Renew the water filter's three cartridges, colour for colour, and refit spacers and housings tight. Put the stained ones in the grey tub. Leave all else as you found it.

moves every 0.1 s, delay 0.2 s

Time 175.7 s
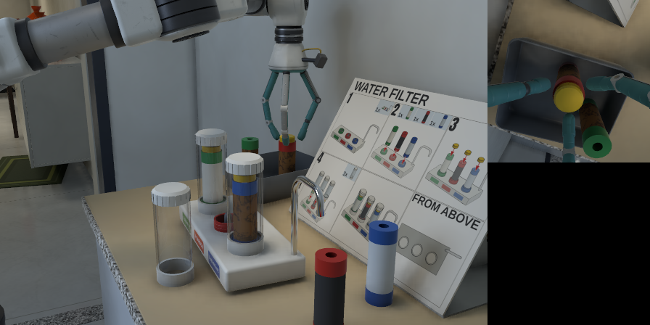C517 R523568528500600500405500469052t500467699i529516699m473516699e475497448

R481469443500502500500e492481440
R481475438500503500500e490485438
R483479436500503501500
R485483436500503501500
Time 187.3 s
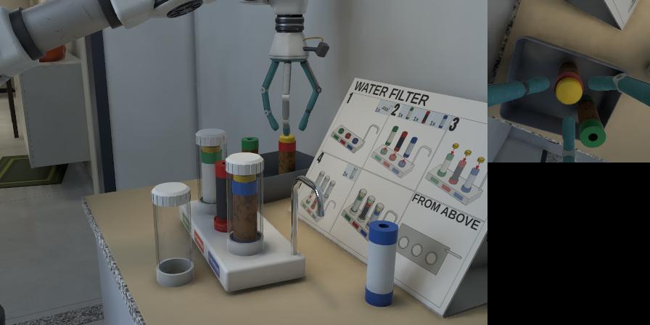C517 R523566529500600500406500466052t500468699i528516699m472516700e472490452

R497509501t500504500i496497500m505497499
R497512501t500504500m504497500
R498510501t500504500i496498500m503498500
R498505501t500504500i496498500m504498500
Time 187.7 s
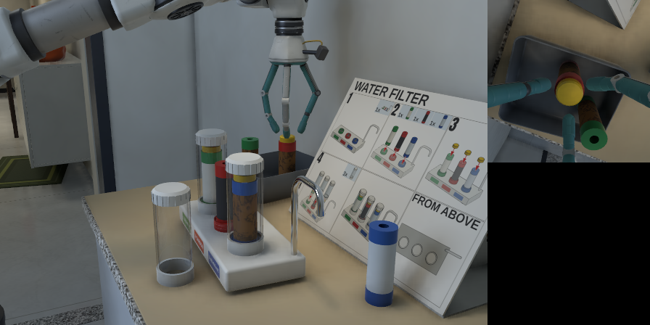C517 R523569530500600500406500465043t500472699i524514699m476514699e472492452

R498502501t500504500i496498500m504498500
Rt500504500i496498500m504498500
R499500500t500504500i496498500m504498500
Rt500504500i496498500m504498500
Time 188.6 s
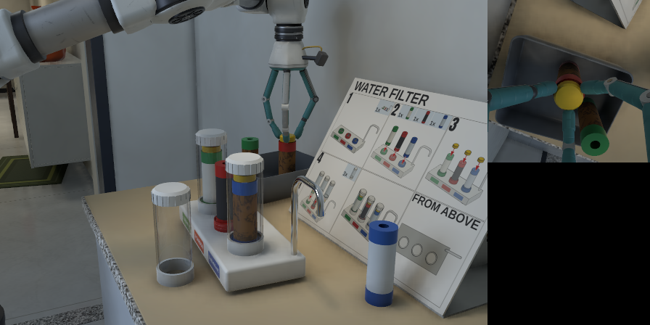C517 R523570530500600500406500466030t500478699i518511699m482510699e473493452

R484475467500501500500e496482464
R479474455i484489494e494481450
R475475447e492484442
R474477445e489487441
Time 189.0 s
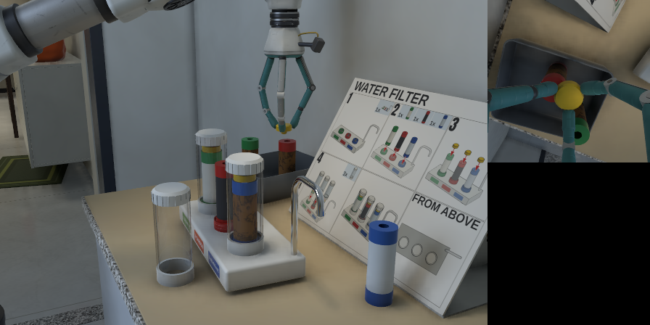C517 R518561520500600500406500466029t500479699i518511699m482510699e471486440

R473480445e487491441
R473481444e484493442
R472483443
R472485443499501501500
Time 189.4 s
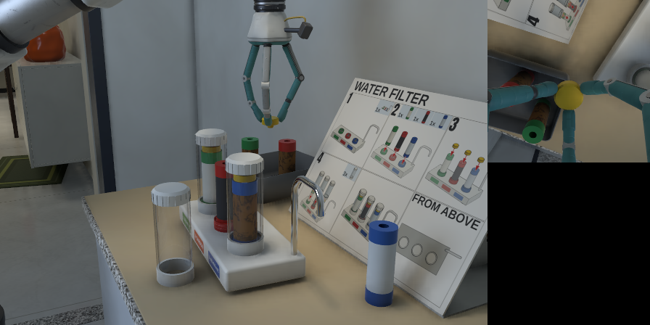C517 R510553500501600501406501466029t500479699i518511699m482510699e466481418

R473488443
R473491442e477509445
R472497442e474513444
R473503444e473516447
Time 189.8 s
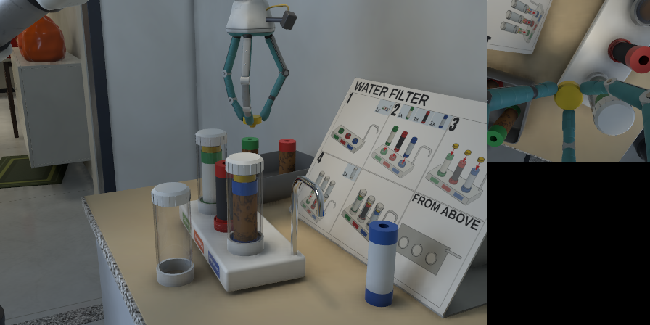C517 R501549479500600500406500467029t500479699i518511699m482510699e458482397

R477512453e478522455
R482519465e483522465
R489521479
R494517491
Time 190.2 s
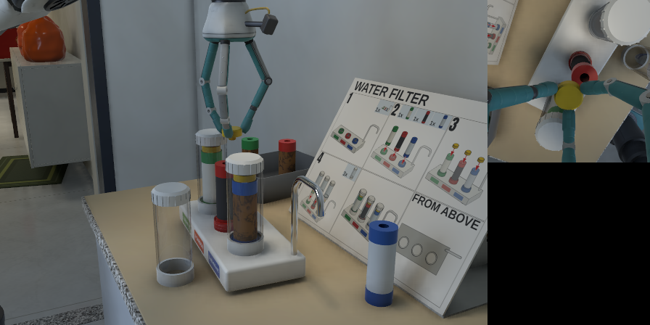C517 R492553461500600500406500467029t500479699i518511699m482510699e450489380

R497510498
hold
hold
hold
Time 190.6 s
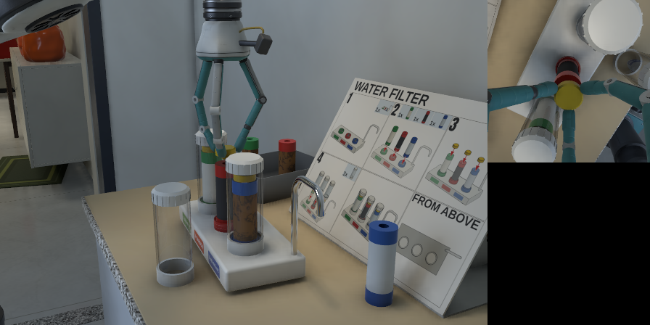C517 R491558458500600500406500467029t500479699i518511699m482510699e449491378

R499500501
R499503502
R499506502
R499508502
R499507501
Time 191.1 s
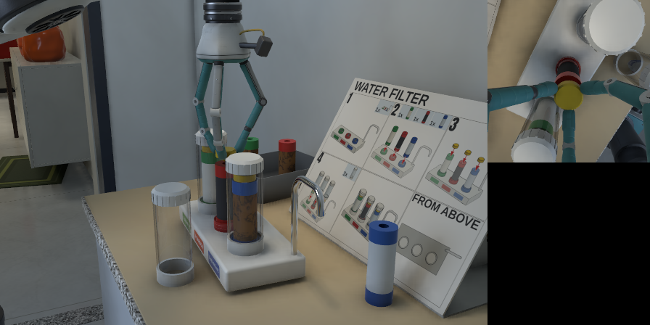C517 R491559459500600500406500467029t500479699i518511699m482510699e449492378

R499505500t500511497i484488494m516491494
hold
hold
hold
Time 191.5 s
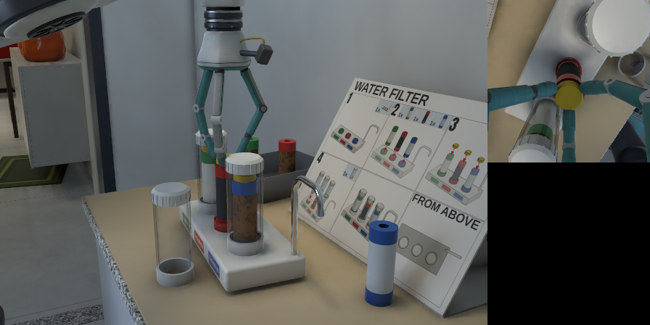C517 R491561459500600500406500467029t500479699i518510699m483510699e450493378

R499499501500499499500t500509498i487492496m512493496
R499499501500498499500t500503499i496497499m504498499
R498498501t500499500i501500500m499500500
R498496501500499500500t500499500i501501500m499501500
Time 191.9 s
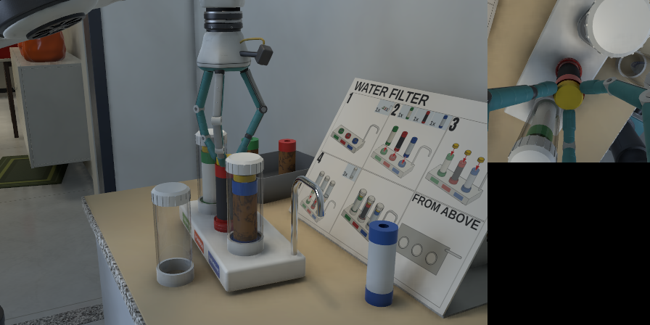C517 R492561459500600500406500466030t500478699i519510699m483511699e450493377

R498490501t500499500i501501500m499501500
R498482500t500498500i502501500m498501500
R497478498t500494500i505503500m494503500
R493477493500499500500t500489500i510506500m489506500
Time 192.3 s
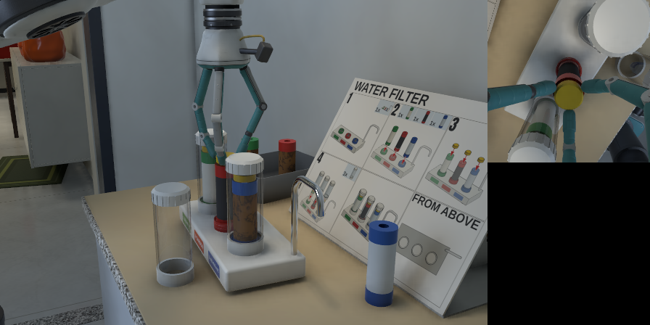C517 R491559459500600500406500465034t500476699i521512700m481512699e449492378

R483484481500498500500t500485500i513508500m486508500e484506481
R473491467500497500500t500488500i511506500m489506500e474516468
R464500456500496500500i506504500e466528459
R461507451500495500500m497501500
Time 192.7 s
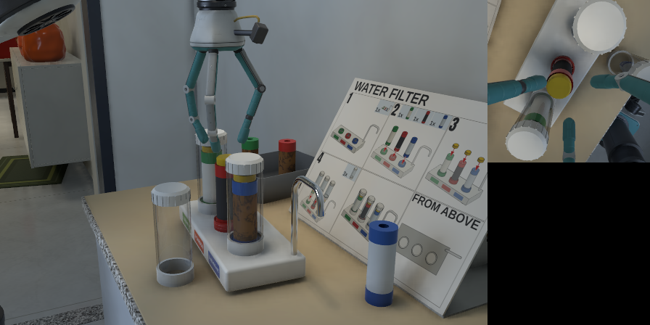C517 R487553453500600500407500464066t500460699i534520700m466520699e444493372

R464514455
R469517463499496501500
R478516475
R487513487
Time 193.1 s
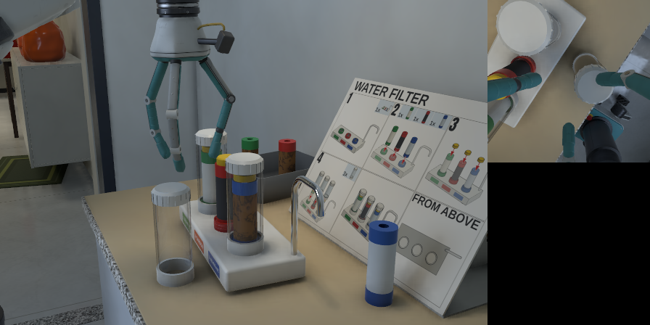C517 R475557436501600501409501459071t500458699i536521700m464521699e432507358

R494508495
hold
hold
hold
